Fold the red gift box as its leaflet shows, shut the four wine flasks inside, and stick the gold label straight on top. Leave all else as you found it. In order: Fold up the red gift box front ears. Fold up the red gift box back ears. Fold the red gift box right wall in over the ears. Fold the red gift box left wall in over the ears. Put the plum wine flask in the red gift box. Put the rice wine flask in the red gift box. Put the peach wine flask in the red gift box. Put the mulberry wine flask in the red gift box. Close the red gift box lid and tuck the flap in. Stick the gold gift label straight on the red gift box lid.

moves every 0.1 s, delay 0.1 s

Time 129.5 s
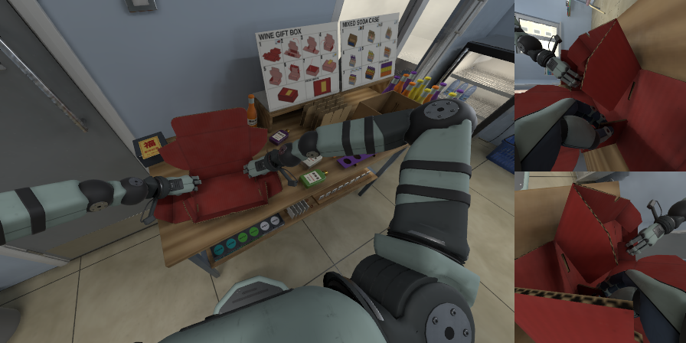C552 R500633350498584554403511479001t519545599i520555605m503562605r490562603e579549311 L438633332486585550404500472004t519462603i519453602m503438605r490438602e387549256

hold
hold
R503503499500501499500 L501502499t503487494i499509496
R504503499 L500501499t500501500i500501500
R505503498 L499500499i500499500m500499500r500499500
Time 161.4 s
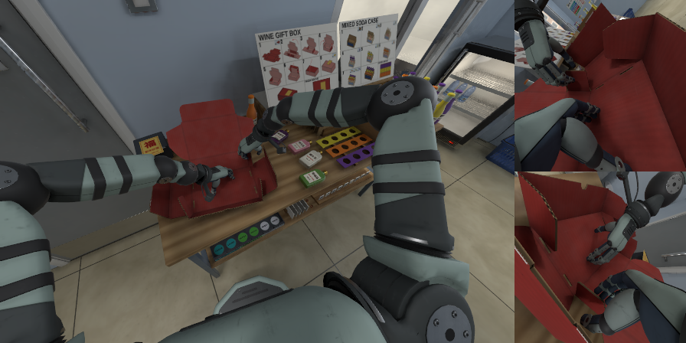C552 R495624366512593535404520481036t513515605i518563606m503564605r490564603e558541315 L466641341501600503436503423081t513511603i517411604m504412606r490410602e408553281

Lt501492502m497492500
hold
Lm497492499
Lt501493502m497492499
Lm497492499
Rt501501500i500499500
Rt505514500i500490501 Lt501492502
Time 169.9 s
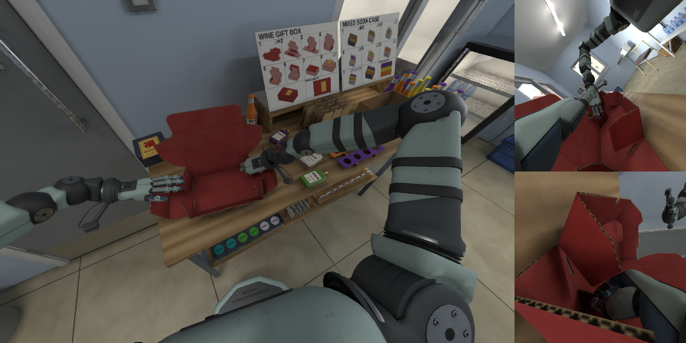C552 R497633353500584554402511481003t517542602i517551604m503564605r490564603e573546312 L430617312547587513416549477024t548413563i522382585m504372586r486380583e376559238

L500518499t500500501
L499527498500499500500t500499500e499514507
L499529498
L499524498500499500500
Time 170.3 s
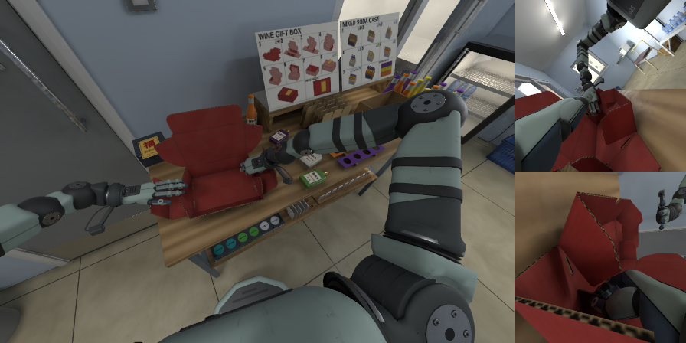C552 R497633353500584554402511481003t517542602i517551604m503564605r490564603e573546312 L429624312547587513416549477024t547413563i522382585m504371586r486379582e376562240

L500517500t501500500
L501512501
L501508503t499500500
L500505508
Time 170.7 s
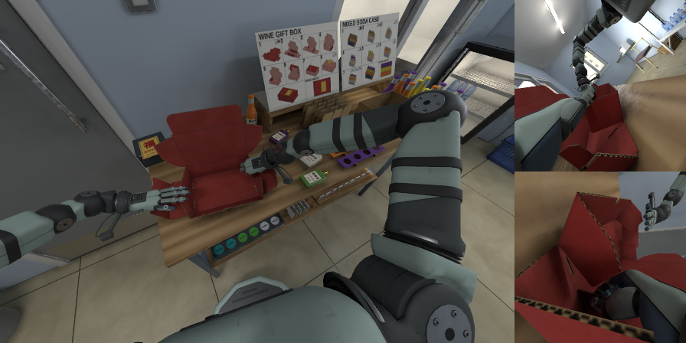C552 R497633353500584554402511481003t517542602i517551604m503564605r490564603e573546312 L429632312547587513416549476023t547413562i522382585m504371586r486379582e376565242

L499504512t497499500
L499504515t499499500
L498505515t498499500
L498506516t501500500i500498497
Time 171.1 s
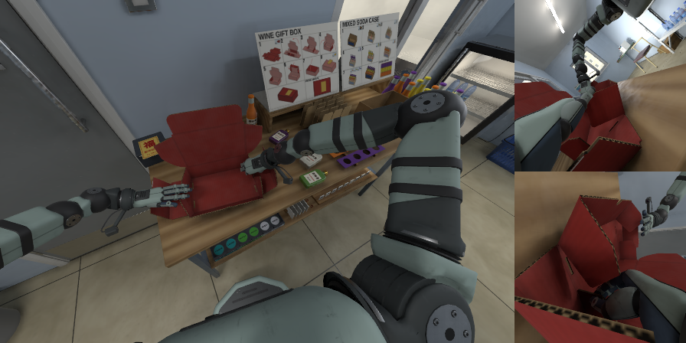C552 R497633353500584554402511481003t517542602i517551604m503564605r490564603e573546312 L428635317547587513416549476023t546412562i523381584m504371586r486379582e377567247

L498508515
L499509514i500498496
L498509511
L498508508t501501500i500498496
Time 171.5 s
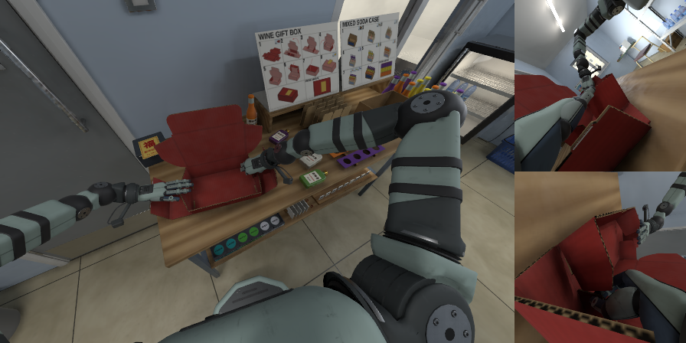C552 R497633353500584554402511481003t517542602i517551604m503564605r490564603e573546312 L427638323547587513416549476024t547412562i522381583m504371586r486379582e380571253

L499505505i500498496
Lt500500501i500498496
L501501500i500499496
Li500499496
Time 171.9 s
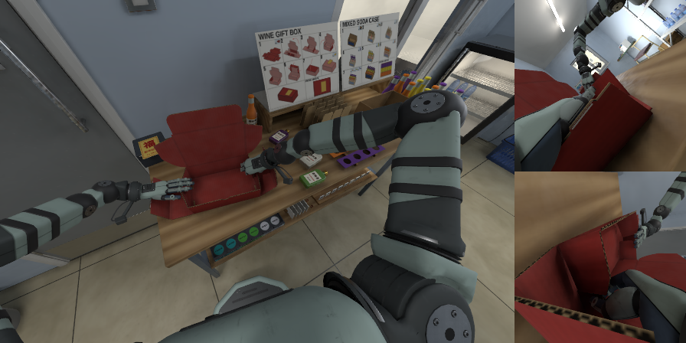C552 R497633353500584554402511481003t517542602i517551604m503564605r490564603e573546312 L427640326547587513416549476025t547413562i522379581m504371586r486379582e381573255

Li500499496
Li500501501
Li500499501
L500498499
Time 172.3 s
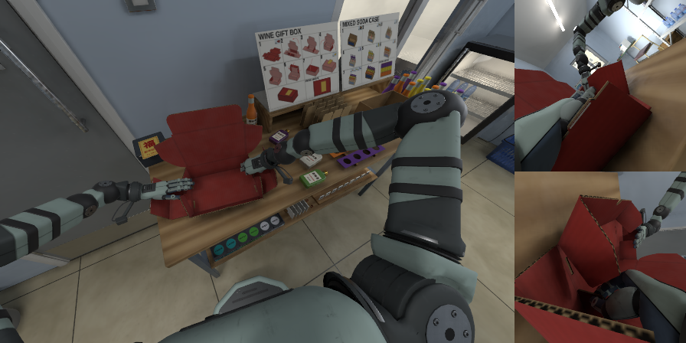C552 R497633353500584554402511481003t517542602i517551604m503564605r490564603e573546312 L427640326547587513416549476026t547413563i522378578m504371586r486379582e381573255

L500494499i500502503
L500488498i500502503
L501481497
L504477495
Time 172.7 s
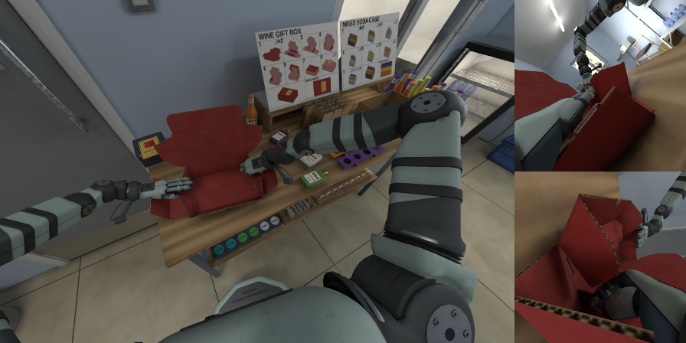C552 R497633353500584554402511481003t517542602i517551604m503564605r490564603e573546312 L427639326547587513416549476025t547413563i522379580m504371586r486379582e381571254

L512481489i500500499
L520491483i500499498
L524499480i500500499
L523503482i500500501e497499493
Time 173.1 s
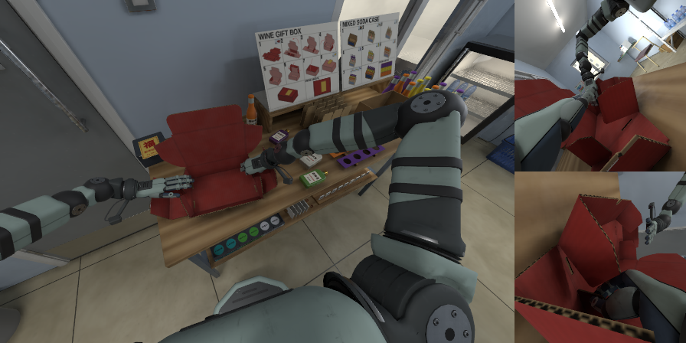C552 R497633353499584554402511481003t517542602i517551604m503564605r490564603e573546312 L431631321547587514416548476025t547413563i522379581m504371586r486379582e379566250

L515507488e498505497
L507510495
L501509500i500501500
L499506504i500499499
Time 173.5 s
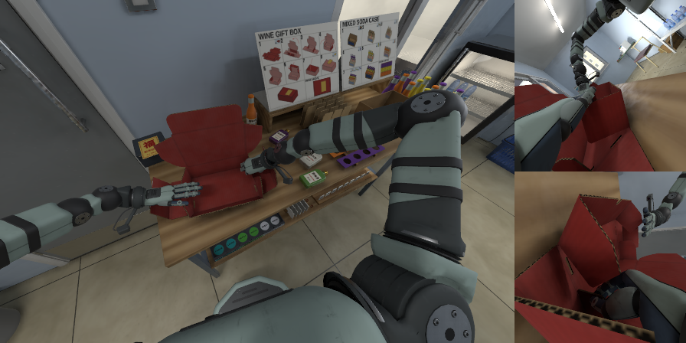C552 R497633353500584554402511481003t517542602i517551604m503564605r490564603e573546312 L437634316547587513416549476025t547413563i522379581m504371586r486379582e378566248

L498503508i500500499
L497502512
L496502515i500501501
L496503516
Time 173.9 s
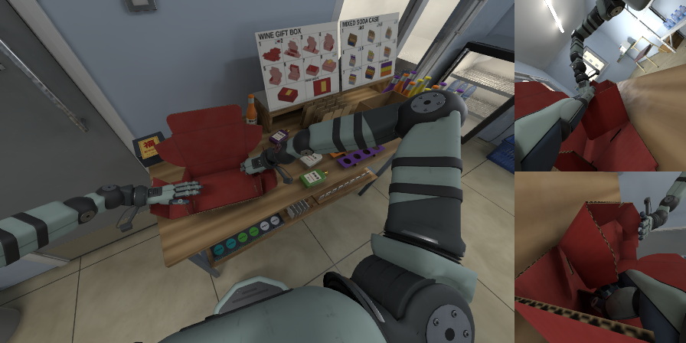C552 R497633353500584554402511481003t517542602i517551604m503564605r490564603e573546312 L436635320547587514416549476025t547413562i522380581m504371586r486379582e379568251

L496504516
L497504514
L497504512
L497504510
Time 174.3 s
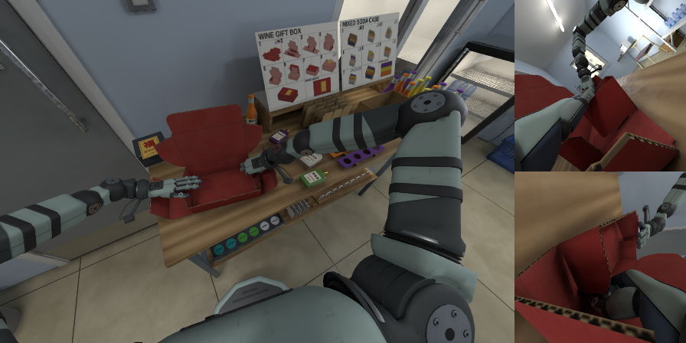C552 R497633353499584554402511481003t517542602i517551604m503564605r490564603e573546312 L435637326547587513416549476025t547413562i522380582m504371586r486379582e381570256

L497504508t499500500
L498504506
L500503503
Lt499500501
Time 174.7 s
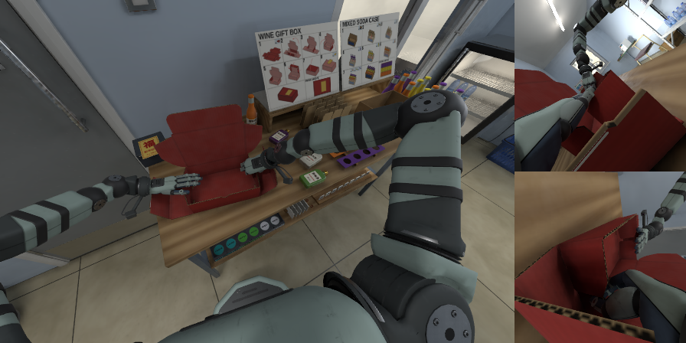C552 R497633353500584554402511481003t517542602i517551604m503564605r490564603e573546312 L433638329547587513416549476024t547413562i522380582m504371586r486379582e383572259

hold
hold
L500501500497500499500
L500502500495500498500t499500502
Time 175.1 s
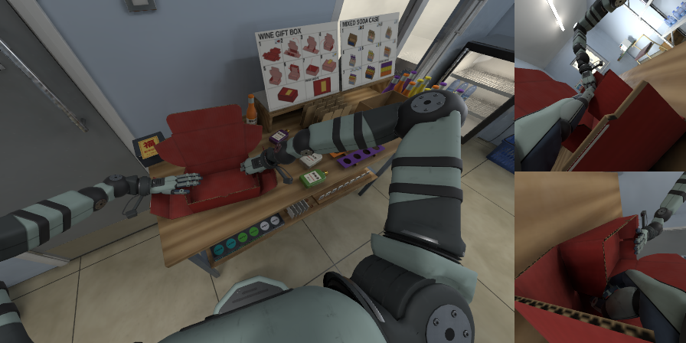C552 R497633353499584554402511481003t517542602i517551604m503564605r490564603e573546312 L433639330547587513416549476024t547412562i522380582m504371586r486379582e383572259

L501503499493500498500
L502503497493500499500
L502503497494500499500t498500502
L501503497496500499500t500501501
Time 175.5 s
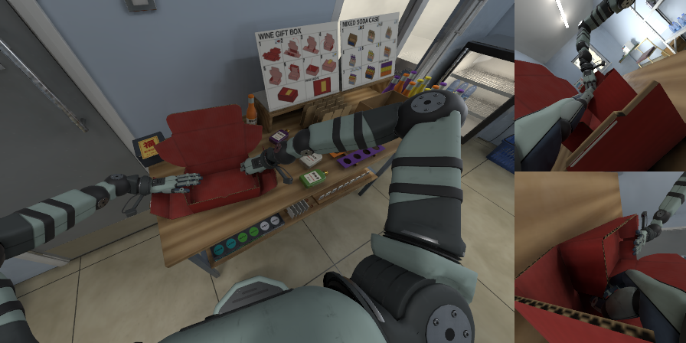C552 R497633353500584554402511481003t517542602i517551604m503564605r490564603e573546312 L433639329549587506417548471024t546412562i522380582m504371586r486379582e384574260

L501503498497500499500t501501501
Lt499500501
L502502499t498500501
Lt500501501
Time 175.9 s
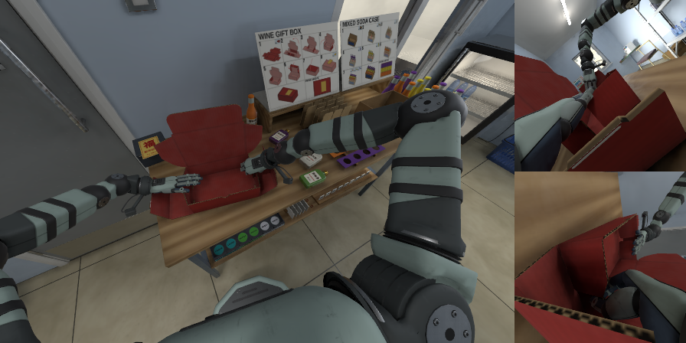C552 R497633353500584554402511481003t517542602i517551604m503564605r490564603e573546312 L433640329550587502418548469024t545412563i522380582m504371586r486379582e384574261

hold
L502503497497500499500t504502501
L503504495495500498500t503501501
L503505494493501497500
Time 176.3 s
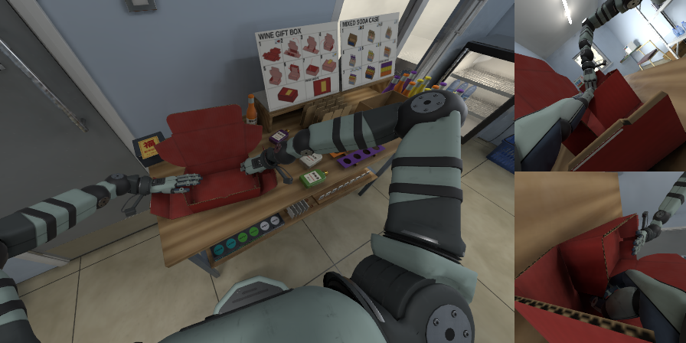C552 R497633353500584554402511481003t517542602i517551604m503564605r490564603e573546312 L433640329550587500418547467024t546412563i522380582m504371586r486379582e384574261

L504506494493501497500t502501501
L504506495495500498500t503502501
L505506496
Lt500501500
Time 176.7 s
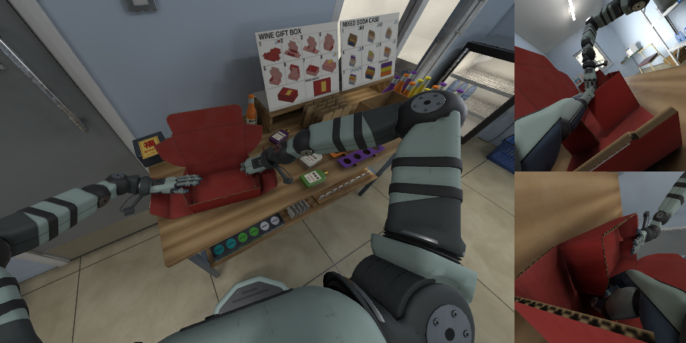C552 R497633353500584554402511482003t517542602i517551604m503564605r490564603e573546312 L433640328551586495419546464025t548413563i522380582m504371586r486379582e385575262

hold
hold
L504505497498502501500t504502501
L502505497497503505500t500500502
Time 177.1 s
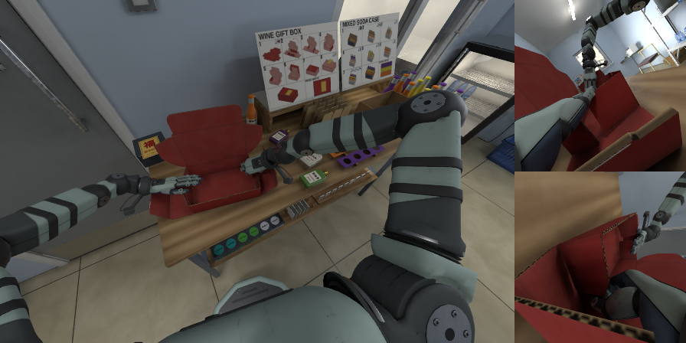C552 R497633353500584554402511482003t517542602i517551604m503564605r490564603e573546312 L433640327551586494418546464025t547413562i522380582m504371586r486379582e385575262

L500504498497503507500t499500502
L499503499497503508500t499501503
L498503498497502507500r499500500
L499504498498502506500r499500500
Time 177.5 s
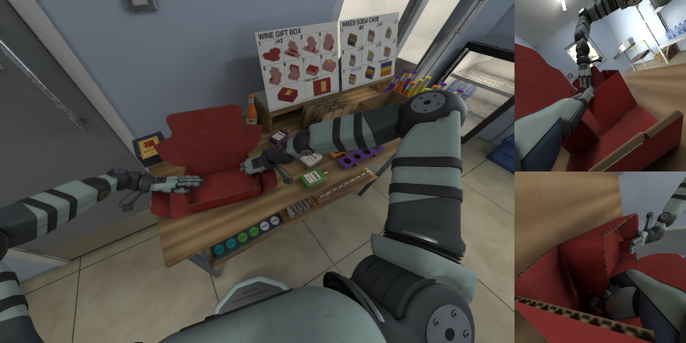C552 R497633353499584554402511481003t517542602i517551604m503564605r490564603e573546312 L432640327543590490414537465024t546412562i522380582m504371586r486378582e386570264

L499504498
hold
L501504498499500501500
hold
L501505498t501502503r499501501
L501506498498500500500
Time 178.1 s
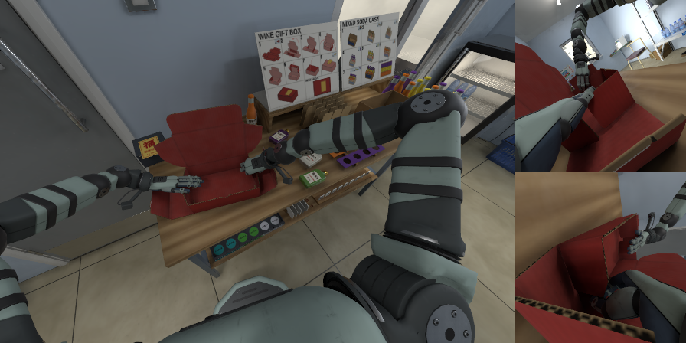C552 R497633353499584554402511481003t517542602i517551604m503564605r490564603e573546312 L432640327538592488412533466024t546412562i522380582m504371586r485378581e387568265

L501507497496500500500t502502502
L501508497495500500500t502503502
L501509497496500500500t503502502r499501502
Lt502502502
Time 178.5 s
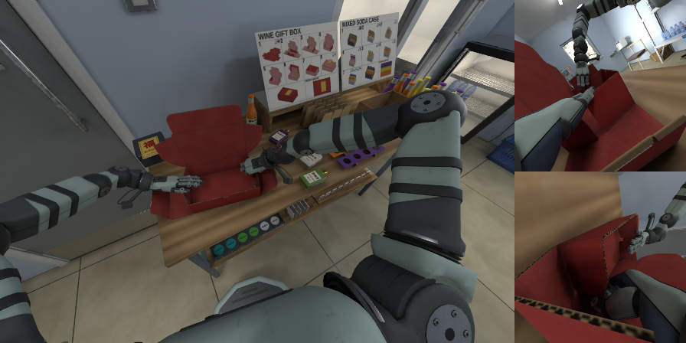C552 R497633353499584554402511482003t517542601i517551604m503564605r490564603e572546312 L432640327539591485412533466025t546413563i522380582m504371586r486377580e388569266

L501509497497500501500t501501502r498503503
Lt501501502r498502503
L500510497
Lt502502501r498503503
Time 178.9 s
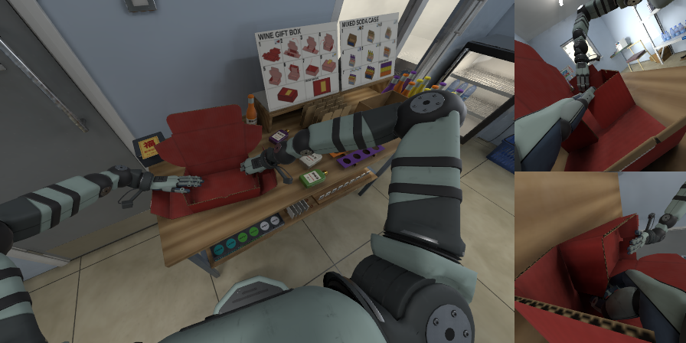C552 R497633353499584554402511482003t517542601i517551604m503564605r490564603e572546312 L432640327540591485412533466025t547413563i522380582m504371586r486377581e388569266

Rt506484503i500504499 Lr498505505
Rt511473503i499508499
Rt516473501i498509499 Lt501501502
R500500501501500500500t504474500i498508498 Lr498504504
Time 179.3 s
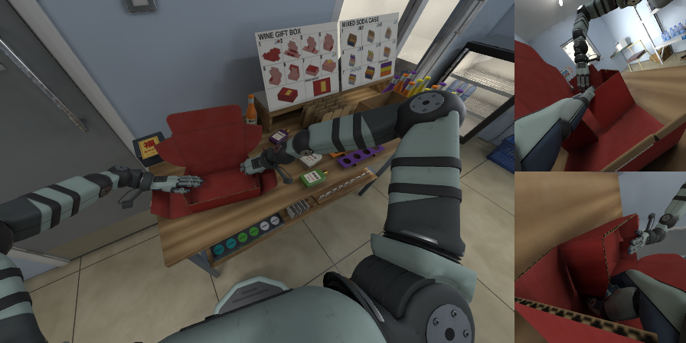C552 R497634353500584554402512481015t522532604i517554603m503564605r490564603e572546312 L432640327540591485412533466025t547413562i522380582m504371586r486379582e388569266

Rt494493500i500508501 Lt501501502
Rt484501501i501505502 Lr498504504
Rt484508500i502502502 Lt501502502
Rt495505500i501499501 Lt502502502
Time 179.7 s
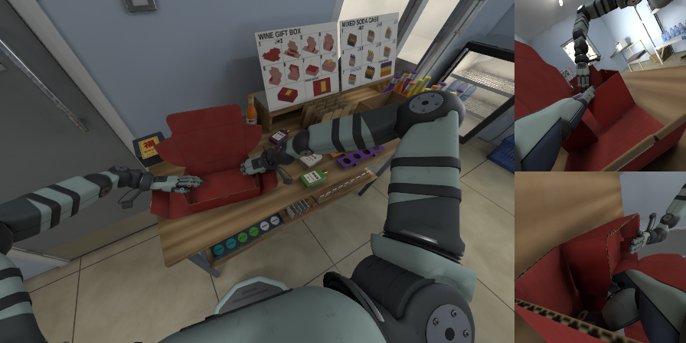C552 R497634353500584554402512482039t524512604i516564603m503564605r490564603e572546312 L432640327540591485412533466025t547413562i522380582m504371586r486380583e388569266

Rt502503500i501498501 Lt501502502
Rt505500500
Lr497502503
Lt501501502
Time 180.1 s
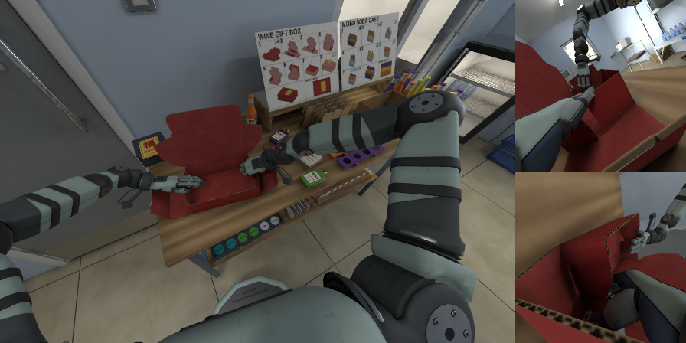C552 R497634353500584555402512482033t517518604i518563605m503564605r490564603e572546312 L432640327540591485412533466025t547413563i522380582m504371586r486381584e388569266

Lt502502502r498502503
Lt500501502r498500501
Lt500501502
R499500499 Lr498500501
Lt500501501r499501501
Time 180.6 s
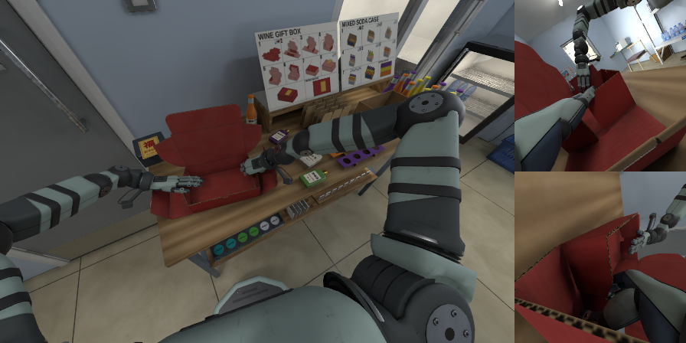C552 R497634353500584555402512482033t518518604i518563605m503564605r490564603e572546312 L432640327540591486412533466025t547413563i522380582m504371586r484378581e388569266

Lt501501501r499502502
Lt501501501r499502503
hold
Lt500501501r499502502
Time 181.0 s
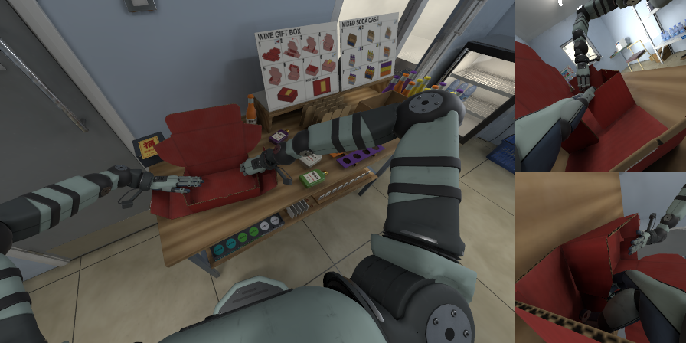C552 R497634353500584555402512482033t518518604i518563605m503564605r490564603e572546312 L432640327540591486412533466025t547413563i522380582m504371586r485378582e388569266

R500493499498499499500 Lr499502502
R499484497496499499500 Lt500501501r499501501
R497470496492499499500 Lt500501502r498502501
R497460494488498498500 Lt499501502r498502502
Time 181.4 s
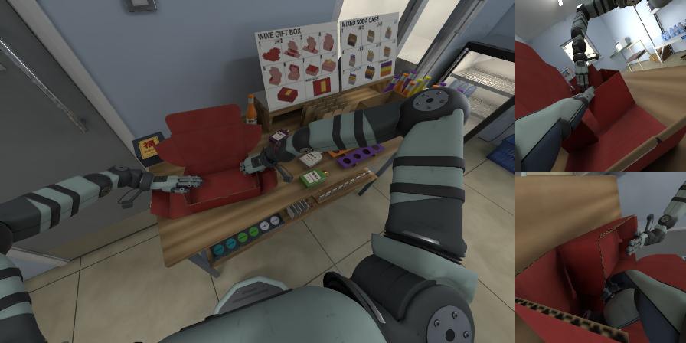C552 R496631352500585552403512480033t518518604i518563605m503564605r490564603e572544311 L432640327540591486412533466025t546413562i522380582m504371586r485378581e388569266

R500458496486496501500
R503464498485496505500 Lt500501502r499503503
R505472501484496508500 Lt502501501r499503503
R506476503484495509500 Lr499503504
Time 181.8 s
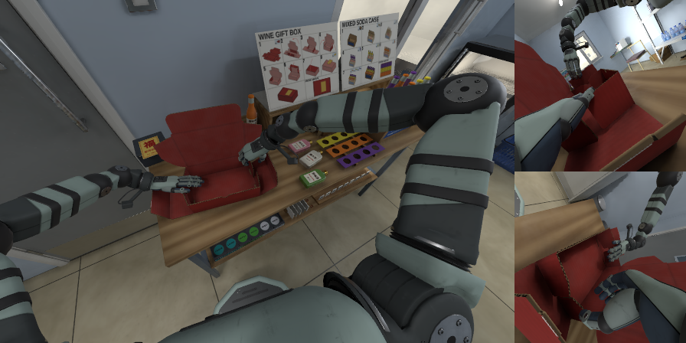C552 R496615350496593535403505474033t518518604i518563605m503564605r490564603e574537307 L432640327540591485412533466024t545412563i522380582m504371586r485378581e388569266

R508482503485496510500 Lr498501502
R509487503486497511500 Lr498502503
R511491504486497512500
R512493505486497512500
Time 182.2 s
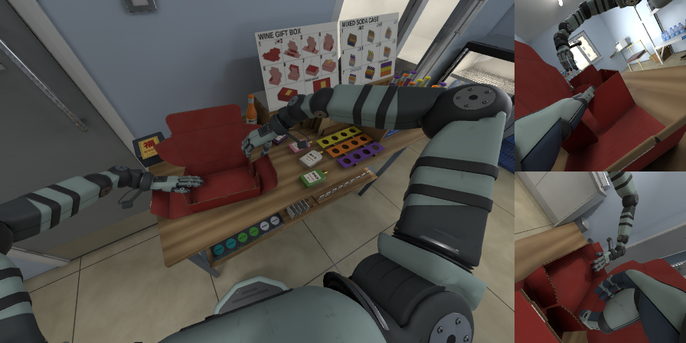C552 R499607351480597514406485470033t518518604i518563605m503564605r490564603e579542307 L432640327540591486412533466024t546412562i522380582m504371586r485377581e388569266

R509496504489498509500 Lr499503504
R506497503492499506500
R502498502496499504500 Lr499504504
Lr499505505
